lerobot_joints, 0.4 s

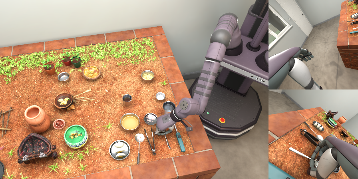R joints -16 66 -18 67 -54 39 92, 806 -194 742, -1 1 -100, 72 -69 -2, 0, tips 17 31 121, 18 47 123, 7 35 75, -9 32 66, -22 32 59. L joints -42 8 -46 107 -19 30 5, 589 330 1007, 0 0 -100, -100 0 0, 114, tips 15 24 137, 21 -109 141, 4 -109 141, -13 -110 136, -28 -111 118. Torso joints 422. Camera 1350 -17 1905, -49 -33 -81, -55 83 0
{"right_j1.pos": -16.1, "right_j2.pos": 66.4, "right_j3.pos": -17.8, "right_j4.pos": 67.2, "right_j5.pos": -54.4, "right_j6.pos": 39.3, "right_j7.pos": 91.9, "right_grip.pos": 0, "right_thumb_x.pos": 17.1, "right_thumb_y.pos": 31.4, "right_thumb_z.pos": 121.1, "right_index_x.pos": 18.0, "right_index_y.pos": 47.1, "right_index_z.pos": 122.7, "right_middle_x.pos": 6.5, "right_middle_y.pos": 34.9, "right_middle_z.pos": 75.4, "right_ring_x.pos": -8.9, "right_ring_y.pos": 32.3, "right_ring_z.pos": 65.6, "right_little_x.pos": -22.3, "right_little_y.pos": 32.0, "right_little_z.pos": 59.0, "left_j1.pos": -42.2, "left_j2.pos": 7.8, "left_j3.pos": -46.0, "left_j4.pos": 106.7, "left_j5.pos": -18.7, "left_j6.pos": 30.4, "left_j7.pos": 4.7, "left_grip.pos": 100, "left_thumb_x.pos": 15.0, "left_thumb_y.pos": 24.4, "left_thumb_z.pos": 137.4, "left_index_x.pos": 21.1, "left_index_y.pos": -109.3, "left_index_z.pos": 140.6, "left_middle_x.pos": 4.0, "left_middle_y.pos": -109.3, "left_middle_z.pos": 140.5, "left_ring_x.pos": -12.6, "left_ring_y.pos": -110.0, "left_ring_z.pos": 135.9, "left_little_x.pos": -28.1, "left_little_y.pos": -111.1, "left_little_z.pos": 118.1, "t1.pos": 422.1}

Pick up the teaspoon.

{"right_j1.pos": -4.9, "right_j2.pos": 71.7, "right_j3.pos": 0.4, "right_j4.pos": 45.6, "right_j5.pos": -44.4, "right_j6.pos": 56.0, "right_j7.pos": 69.5, "right_grip.pos": 0, "right_thumb_x.pos": 17.2, "right_thumb_y.pos": 35.7, "right_thumb_z.pos": 119.9, "right_index_x.pos": 18.5, "right_index_y.pos": 43.7, "right_index_z.pos": 121.2, "right_middle_x.pos": 6.6, "right_middle_y.pos": 35.0, "right_middle_z.pos": 70.0, "right_ring_x.pos": -8.9, "right_ring_y.pos": 33.6, "right_ring_z.pos": 61.2, "right_little_x.pos": -22.3, "right_little_y.pos": 33.7, "right_little_z.pos": 55.0, "left_j1.pos": -42.2, "left_j2.pos": 7.9, "left_j3.pos": -46.0, "left_j4.pos": 106.7, "left_j5.pos": -18.6, "left_j6.pos": 30.4, "left_j7.pos": 4.7, "left_grip.pos": 100, "left_thumb_x.pos": 15.0, "left_thumb_y.pos": 24.4, "left_thumb_z.pos": 137.4, "left_index_x.pos": 21.1, "left_index_y.pos": -109.3, "left_index_z.pos": 140.6, "left_middle_x.pos": 4.0, "left_middle_y.pos": -109.3, "left_middle_z.pos": 140.5, "left_ring_x.pos": -12.6, "left_ring_y.pos": -110.0, "left_ring_z.pos": 135.9, "left_little_x.pos": -28.1, "left_little_y.pos": -111.1, "left_little_z.pos": 118.1, "t1.pos": 422.1}
